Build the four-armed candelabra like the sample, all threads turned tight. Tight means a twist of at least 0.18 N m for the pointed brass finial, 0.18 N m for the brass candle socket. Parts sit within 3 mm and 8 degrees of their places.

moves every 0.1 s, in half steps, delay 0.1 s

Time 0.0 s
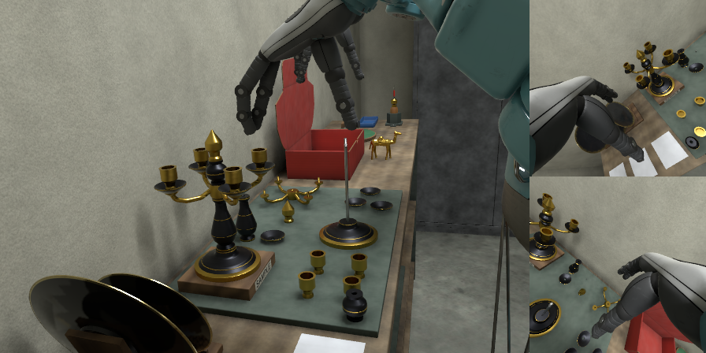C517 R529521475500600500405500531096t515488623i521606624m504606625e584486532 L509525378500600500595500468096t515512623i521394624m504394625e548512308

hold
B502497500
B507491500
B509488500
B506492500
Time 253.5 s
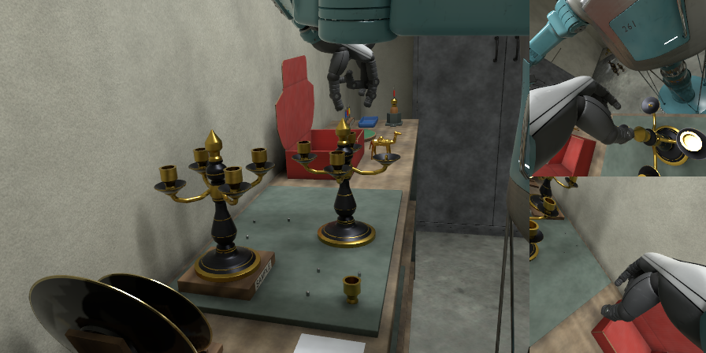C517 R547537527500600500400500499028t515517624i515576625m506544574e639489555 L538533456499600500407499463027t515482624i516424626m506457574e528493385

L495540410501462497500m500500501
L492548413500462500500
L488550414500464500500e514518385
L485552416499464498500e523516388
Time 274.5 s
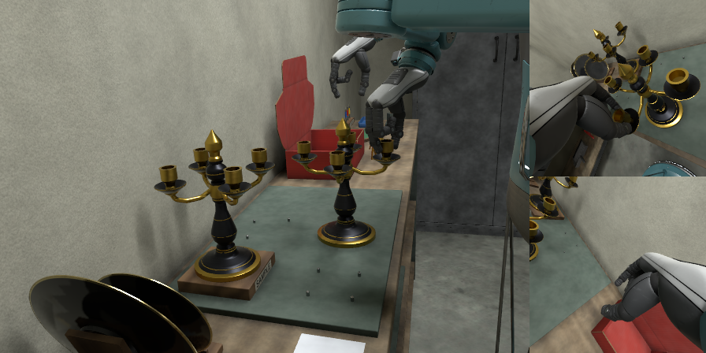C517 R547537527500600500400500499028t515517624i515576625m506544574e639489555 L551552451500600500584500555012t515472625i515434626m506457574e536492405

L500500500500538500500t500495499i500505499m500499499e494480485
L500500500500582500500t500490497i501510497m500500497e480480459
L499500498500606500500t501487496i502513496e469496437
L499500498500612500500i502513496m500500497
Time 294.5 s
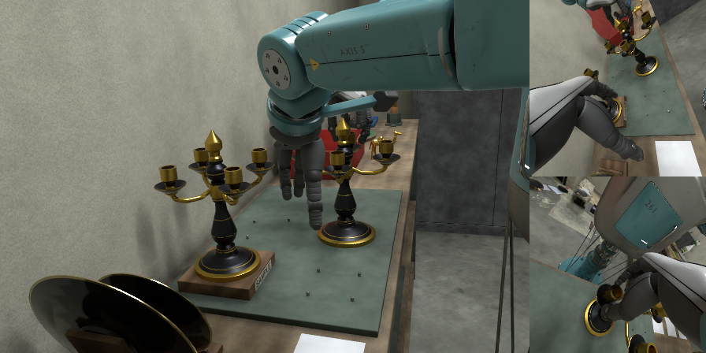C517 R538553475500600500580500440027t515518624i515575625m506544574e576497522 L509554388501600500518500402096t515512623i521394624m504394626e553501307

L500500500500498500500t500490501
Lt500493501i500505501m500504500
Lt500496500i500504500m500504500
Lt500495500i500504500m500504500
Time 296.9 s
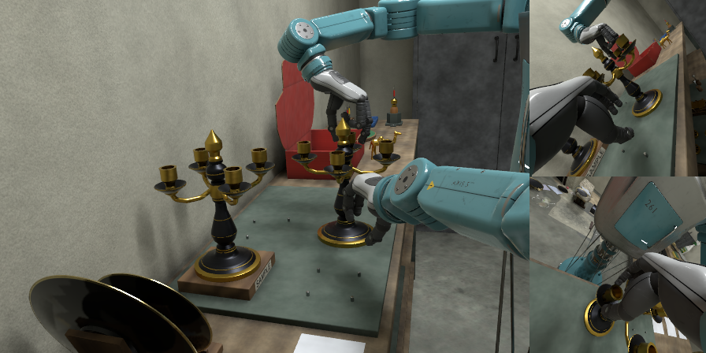C517 R538553475500600500580500440027t515518624i515575625m506544574e576497522 L535579422483585549526552419040t515481625i521422626m504430626e562532310

L530530533519494505500t500496500i500506500m500506500
L520518531510496505500t500496500i500506500m500506500
L510510532505498502500t500495500i500506500m500506500
L498510539t500495500i500507500m500506500
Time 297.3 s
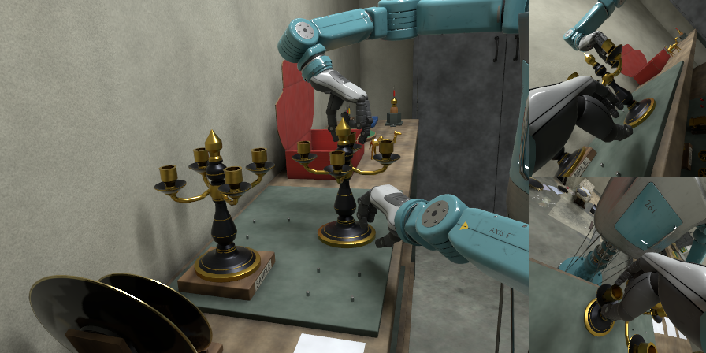C517 R538553475500600500580500440027t515518624i515575625m506544574e576497522 L541585431478577560527564428026t515476625i521430626m504438626e576551317

L488516546t500495500i500507500m500506500
L483518545t500495500i500507500m500506500
L484518543t500495500i500507500m500506500
L488516535t500495500i500507500m500505500
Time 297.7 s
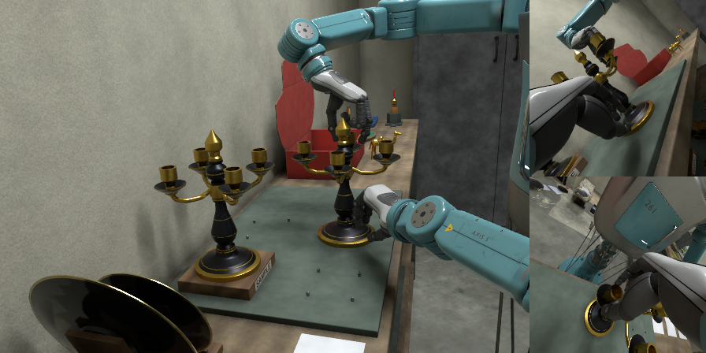C517 R538553475500600500580500440027t515518624i515575625m506544574e576497522 L539588440478577560527564428012t515470625i521439626m504446626e572556326

L489512528t500494499i500507499m500503499
L493508520t500494499i500507499
L496506512t500495500i500505500
L498502505
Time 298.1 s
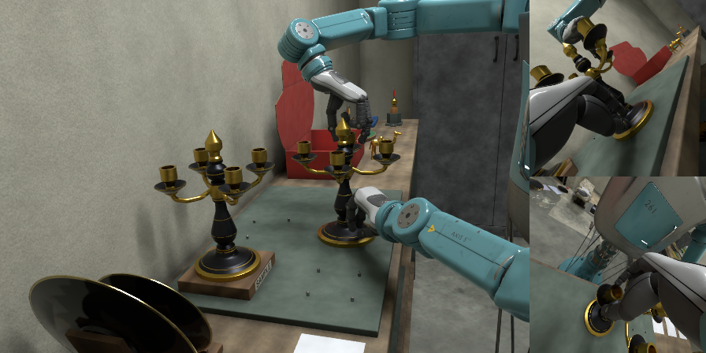C517 R538553475500600500580500440027t515518624i515575625m506544574e576497522 L537591446478577560527564428000t515463624i521447625m504450625e570558330

L499500503t500496500
Li500502499
Lt500495498i500505498m500502499
L500502500t501489496i499508496m500504498
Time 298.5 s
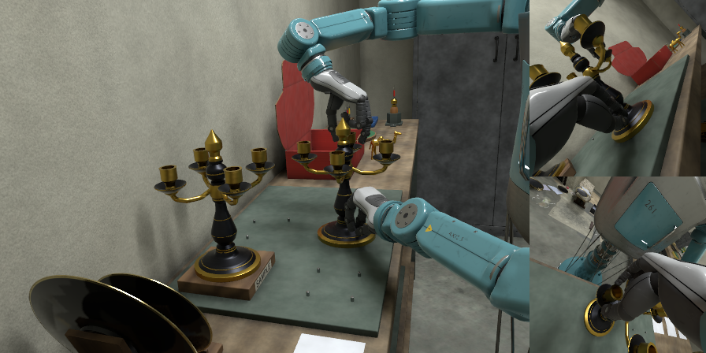C517 R538553475500600500580500440027t515518624i515575625m506544574e576497522 L536591446478577560527564428000t515460624i521449626m504450625e570558331

L500508500t500495498i500504498m500502499
L500514500t500498499i500503499m500500501
L500510500
Lt501493498i499507498m501502499
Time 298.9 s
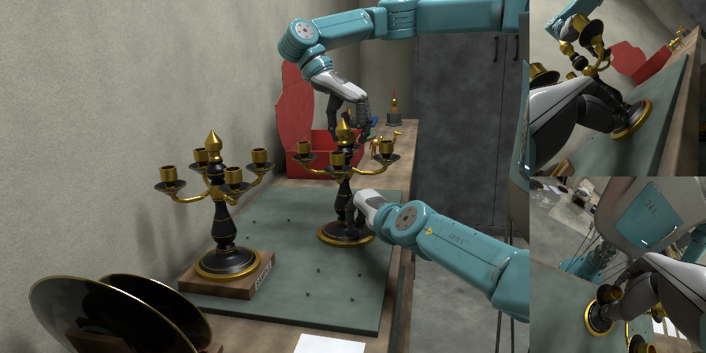C517 R538553475500600500580500440027t515518624i515575625m506544574e576497522 L537592446478576561527565428000t515458623i522449626m504451625e571559331

Lt502487495i498512495m501505497
Lt502485494i498513494
Rt500502500i500498500 Lt502486494i499512495
Rt500505500i500495500 L498508501t501493497i500507497m500502499
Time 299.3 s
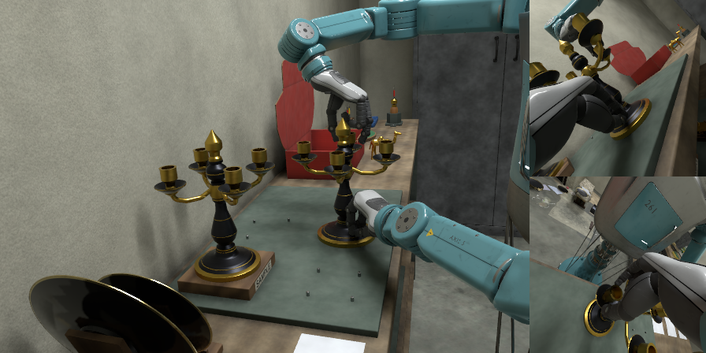C517 R538553475500600500580500440027t515518624i515575625m506544574e576497522 L537592446478576560527564428000t514456623i521450625m505451625e571559331

R498500501502502499500i500495500 L498512501t500502500i500501499m499499500
Rt500504500i500495500 L499514503t501500500i499503499m499500500
R498500501500502500500t500504500i500495500 L499514503t501493498i499508497m500503499
Rt500504500i500495500 L499516503t502487495i498513495m501505498
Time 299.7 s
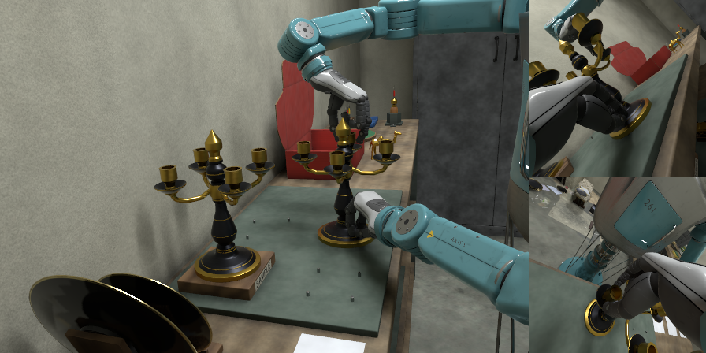C517 R538553475500600501579501439019t515523624i515570626m506544574e576497522 L537593446478576561527565429000t514456622i522448626m504450625e571559331

Rt500504500i500495500
R499500503500502500500t500504500i500494500 L497516503497498499500i498512495
Rt500504500i500497500 L499518503i498513494
Rt500504499i500495498
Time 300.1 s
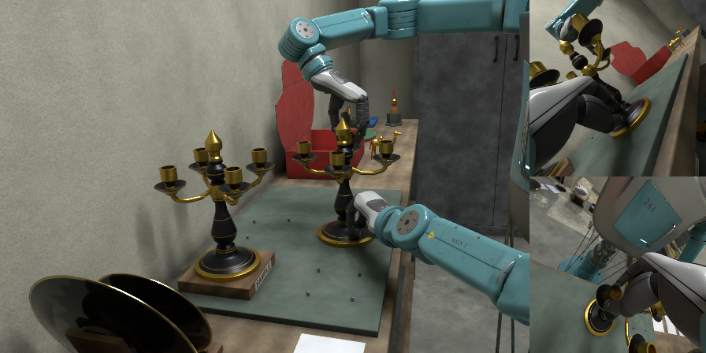C517 R538553475500600501578501438013t515527625i515565626m506544574e576497522 L537593446477576561527565429000t514455622i521449626m504450625e572559331

R499502503500506500500t502516495i503483494m500500498
R498502501500532500500t503527490i505472488m500500497e518494523
R499500503500562500500t504531488i506469486m500500497
R499500503499580498500m500500497e548492557
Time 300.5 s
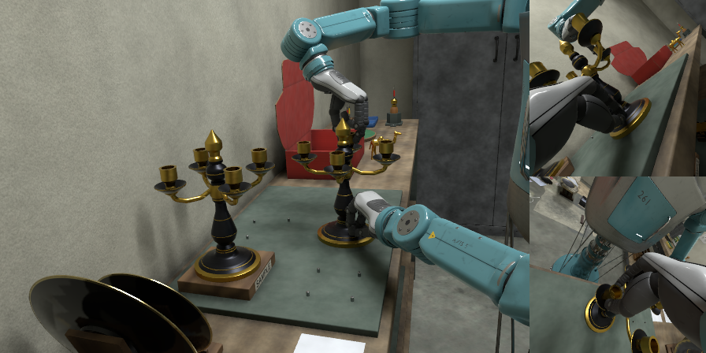C517 R538553475500600501562501422010t514529624i515563625m506544571e579496527 L537593446477576561527565429000t514455622i519448626m504450625e572560331

R499500503497582499500m500500497
R501500502498566501500m500500497
R501500502500550500500m500500497
R501500502500540500500e529486525
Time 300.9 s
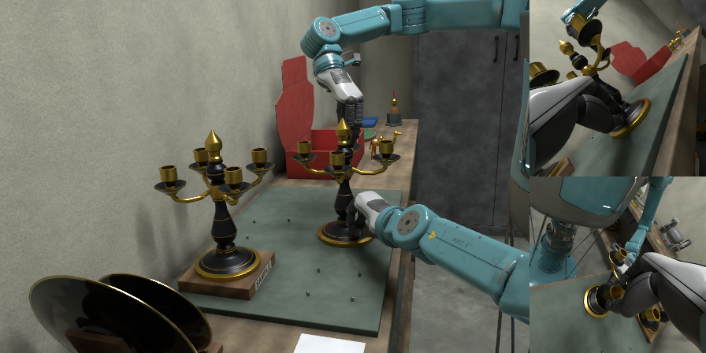C517 R538553475500600501518501402010t513529624i515563625m506544568e588495537 L537593446477576561527565429000t514455622i519448626m504450625e572559331

R501500502498538501500t507531488m500500497
R501500502498538501500
R500500500499538498500m500500497
R500500500499538498500
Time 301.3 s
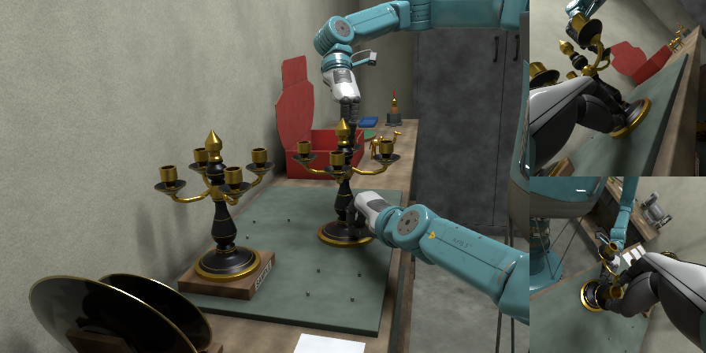C517 R538553475500600500490500400010t513529624i515563625m506544564e593493541 L537593446477576561527565429000t514455622i519448626m504450625e572560331

R500500500500538500500e520480512
R500500500500538500500
R500500500500538500500
R500500500500538500500
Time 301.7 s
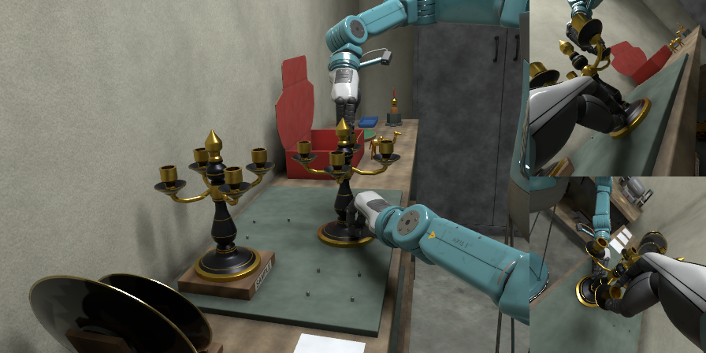C517 R538553475500600501463501407010t514529624i515563625m506544563e597489543 L537593446477576561527565429000t514455622i519448626m504450625e572560331

R500500500500536500500e514466503
R500500500498536501500
R502500499498538501500
R502500499500538500500
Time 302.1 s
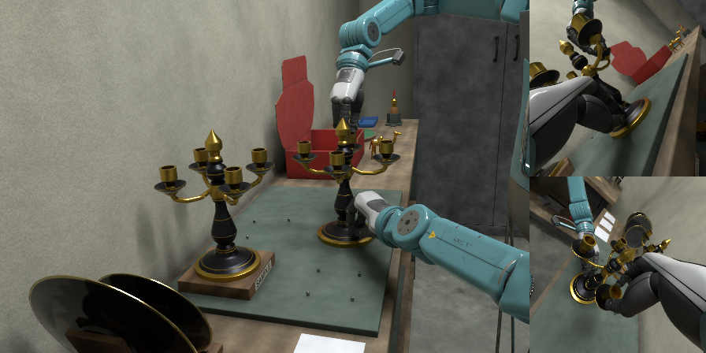C517 R538553475500600500440500420010t514529624i515563625m506544563e600482543 L537593446477576561527565429000t514455622i519448626m504450625e572559331

R501500497499538498500
R501500497499538498500e501490497
R501500497500538500500
R499500498500538500500t508531487i505471487m500501499
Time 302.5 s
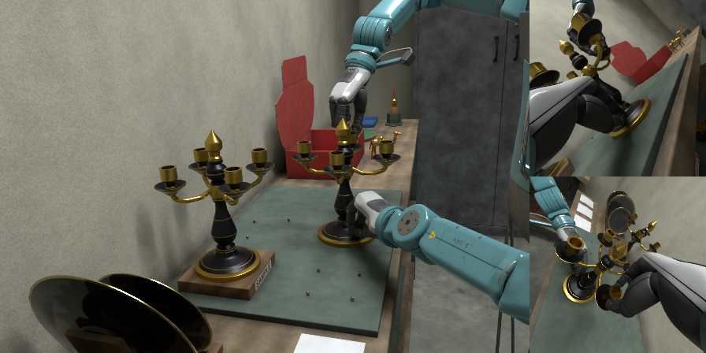C517 R538553475501600500422501437010t513529624i515563625m506544563e600479542 L537593446477576561527565429000t514455622i519448626m504450625e572559331

R499500498500538500500
R499500498500538500500
R499500496500536500500
R500500496500536500500
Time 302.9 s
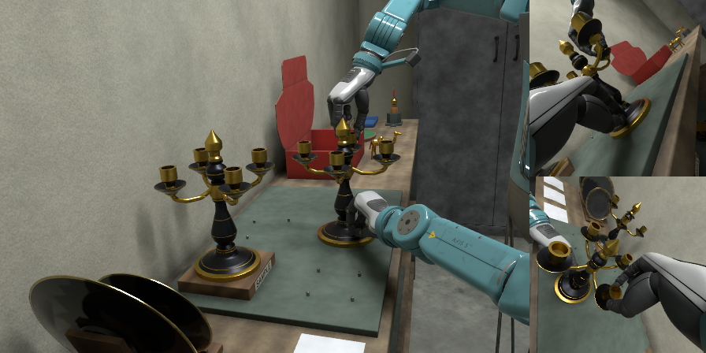C517 R538553476501600500408501461010t512529624i518563625m506545562e599480542 L537593446477576561527565429000t514455622i519448626m504450625e572560331

R500500496498538501500t511531487
R499500496498538501500
R499500496500538500500
R499498496500538500500t513531487e475494480
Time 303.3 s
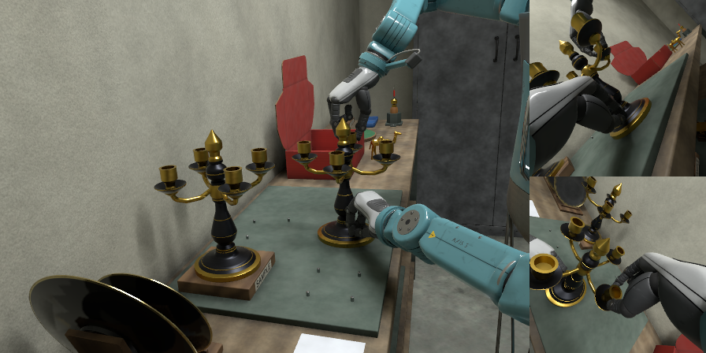C517 R538553476500600500400500491010t511530624i518563625m506545562e595481540 L537593446477576561527565429000t514455622i519448626m504450625e572560331

R499500496500538500500
R499500496500538500500
R497500497500538500500
R497500497500538500500
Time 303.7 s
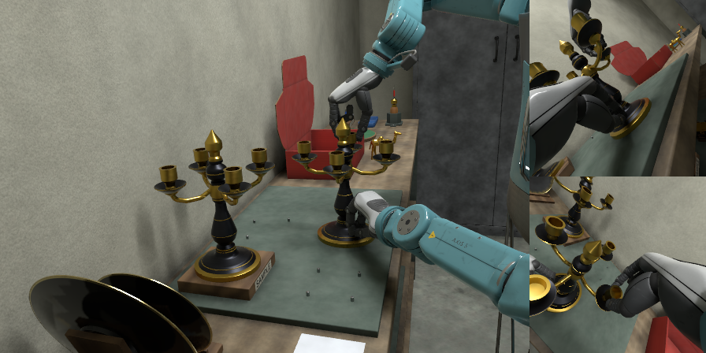C517 R538553475500600499402500518010t513529624i519563625m506545562e590481536 L537593446477576561527565429000t514455622i519448626m504450625e572560331

R497500499500538500500t513531487i503471487
R497500499500530500500
R497500499502520499500e482494481
R498500501502514499500i506472488
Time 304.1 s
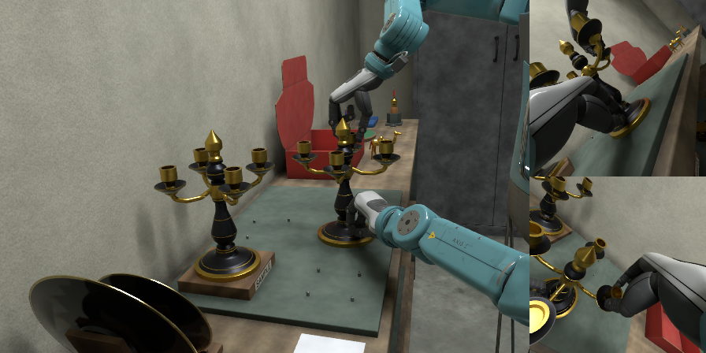C517 R538553475500600499407500537010t515529624i515563625m506545562e586481532 L537593446477576561527565429000t514455622i519448626m504450625e572560331

R498500501500514500500
R497500499500514500500
R498502501500500500500
hold
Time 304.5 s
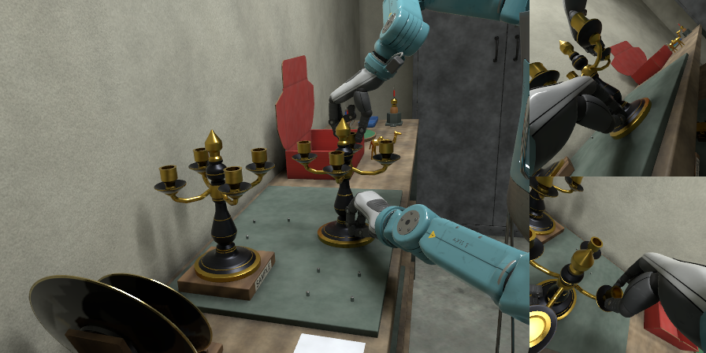C517 R538553475500600500410500544010t515529624i515563625m506545562e584481530 L537593446477576561527565429000t514455622i519448626m504450625e572559331

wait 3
Rt510530488i505473489
Rt505515496i502487496
R498500501500500500500t500499500i499500500
Ri499501500
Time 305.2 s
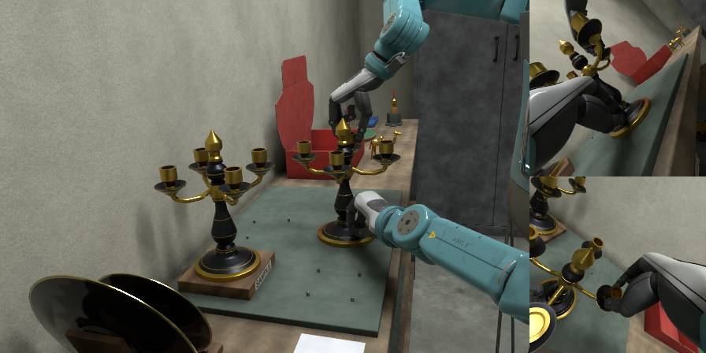C517 R538553475500600500409500541011t516529624i516563625m506545562e585481530 L537593446477576561527565429000t513455622i519448626m504450625e572559331

R498502501500494500500t501499500i500501500
R499502503500460500500t501499500i500501500
R499502503500422500500t501497500i500503500e554502550
R499500503500404500500t500491500i500509500m500500502
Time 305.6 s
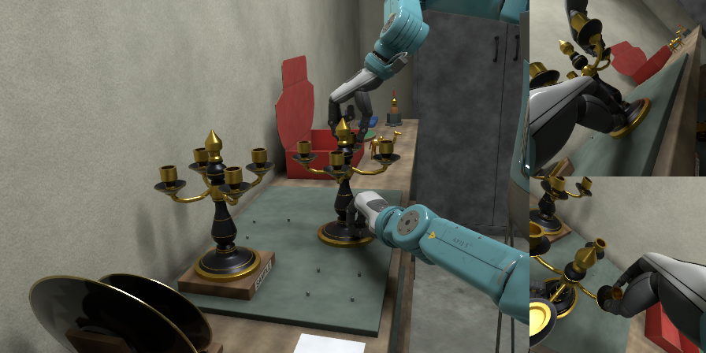C517 R538553475500600500403500522015t516526624i515566626m506545562e591481536 L537593446477576561527565429000t513455622i519448626m504450625e572559331

R499500503500404500500i500510500m500498507
R499502503500414500500i500506500m500498508e542490527
R498502501499424498500t499498500m500499508e525470510
R498500501499430498500m500500505
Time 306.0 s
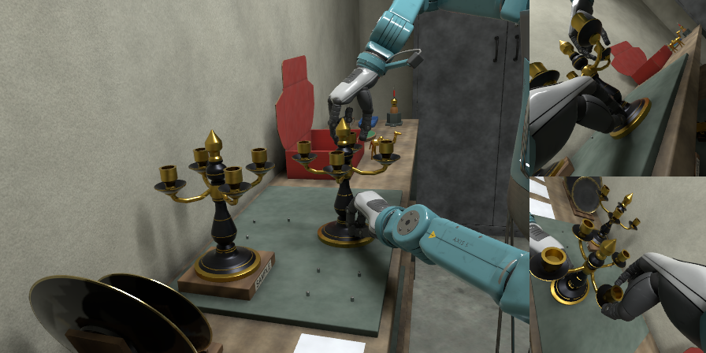C517 R539553475501600501409501458026t515518624i515575626m506543570e599479542 L537593446477576561527565429000t513455622i519448626m504450625e572559331

R496498501498436501500m500501503e503506503
R496500501499438503500t500501500e504544516
R499502503500436500500m500500501e494566513
R498502501500424500500e486588508
